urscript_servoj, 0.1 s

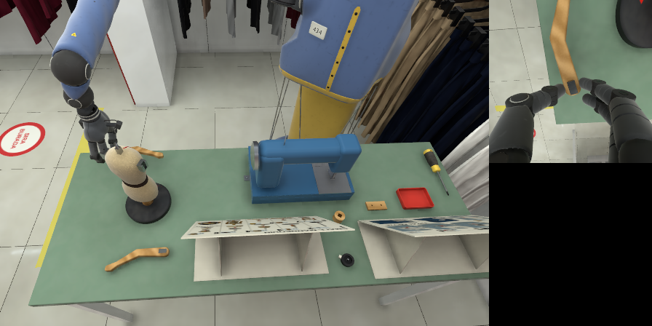R joints 109 49 -124 85 -72 13 94, 840 -492 82, 1 -1 -100, 87 50 0, 26, tips 0 -20 175, 15 24 178, -15 33 175. Torso joints 629. Base. Camera 1094 238 904, -49 -30 -82, -55 83 3
servoj([1.9037, 0.8547, -2.1612, 1.4804, -1.2516, 0.2274, 1.6471])
rq_move(212)
set_thumb([0.000, -0.020, 0.175])
set_index([0.015, 0.024, 0.178])
set_middle([-0.015, 0.033, 0.175])
set_torso([0.629])
set_base([0.000, 0.000, 0.0000])

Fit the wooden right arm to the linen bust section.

servoj([1.9704, 0.8324, -2.1922, 1.4920, -1.2760, 0.2733, 1.4118])
rq_move(237)
set_thumb([0.000, -0.010, 0.171])
set_index([0.015, 0.008, 0.173])
set_middle([-0.015, 0.034, 0.175])
set_base([0.000, 0.000, -0.0002])
